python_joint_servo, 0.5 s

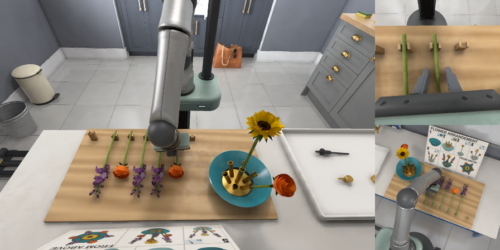R joints -3 34 -9 105 11 70 -15, 449 -3 34, -45 14 -88, -1 99 16, 32. Torso joints 430. Camera 868 17 593, -69 3 -72, 1 100 3
arm.servo_j([-0.056, 0.593, -0.156, 1.827, 0.193, 1.214, -0.255])
arm.gripper.move(0.032)
torso.move(0.430)

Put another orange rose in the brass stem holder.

arm.servo_j([-0.052, 0.566, -0.151, 1.833, 0.196, 1.224, -0.267])
arm.gripper.move(0.000)
